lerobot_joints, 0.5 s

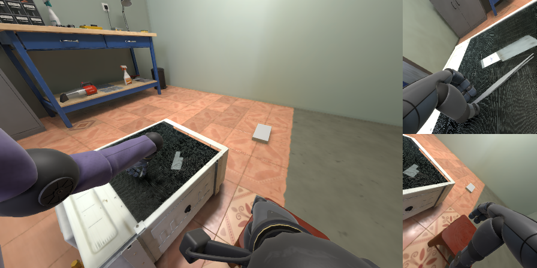R joints 16 -1 -56 114 -36 -86 48, 413 16 494, 0 0 -100, 100 0 0, 83, tips 17 -11 104, 26 92 107, 7 92 107. L joints 35 10 10 56 -27 -83 115, 481 479 313, 1 -1 -100, 53 -85 1, 16, tips 17 -25 105, 26 -56 107, 7 -56 107. Torso joints 64. Camera 285 47 780, 71 43 -56, 52 -85 0
{"right_j1.pos": 15.8, "right_j2.pos": -0.8, "right_j3.pos": -55.6, "right_j4.pos": 114.2, "right_j5.pos": -35.9, "right_j6.pos": -86.5, "right_j7.pos": 48.5, "right_grip.pos": 100, "right_thumb_x.pos": 16.7, "right_thumb_y.pos": -10.8, "right_thumb_z.pos": 104.2, "right_index_x.pos": 26.3, "right_index_y.pos": 91.8, "right_index_z.pos": 106.6, "right_middle_x.pos": 7.2, "right_middle_y.pos": 91.8, "right_middle_z.pos": 106.6, "left_j1.pos": 35.4, "left_j2.pos": 10.4, "left_j3.pos": 10.5, "left_j4.pos": 56.3, "left_j5.pos": -26.5, "left_j6.pos": -83.5, "left_j7.pos": 115.1, "left_grip.pos": 20, "left_thumb_x.pos": 16.8, "left_thumb_y.pos": -24.6, "left_thumb_z.pos": 105.5, "left_index_x.pos": 26.3, "left_index_y.pos": -56.3, "left_index_z.pos": 106.8, "left_middle_x.pos": 7.2, "left_middle_y.pos": -56.3, "left_middle_z.pos": 106.8, "t1.pos": 64.2}

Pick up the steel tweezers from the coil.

{"right_j1.pos": 15.8, "right_j2.pos": -0.8, "right_j3.pos": -55.6, "right_j4.pos": 114.2, "right_j5.pos": -35.9, "right_j6.pos": -86.5, "right_j7.pos": 48.5, "right_grip.pos": 100, "right_thumb_x.pos": 16.7, "right_thumb_y.pos": -10.8, "right_thumb_z.pos": 104.2, "right_index_x.pos": 26.3, "right_index_y.pos": 91.7, "right_index_z.pos": 106.6, "right_middle_x.pos": 7.2, "right_middle_y.pos": 91.7, "right_middle_z.pos": 106.6, "left_j1.pos": 35.4, "left_j2.pos": 10.3, "left_j3.pos": 10.5, "left_j4.pos": 56.4, "left_j5.pos": -26.5, "left_j6.pos": -83.5, "left_j7.pos": 115.1, "left_grip.pos": 0, "left_thumb_x.pos": 16.9, "left_thumb_y.pos": -32.8, "left_thumb_z.pos": 105.5, "left_index_x.pos": 26.3, "left_index_y.pos": -44.7, "left_index_z.pos": 106.9, "left_middle_x.pos": 7.2, "left_middle_y.pos": -44.7, "left_middle_z.pos": 106.9, "t1.pos": 64.2}
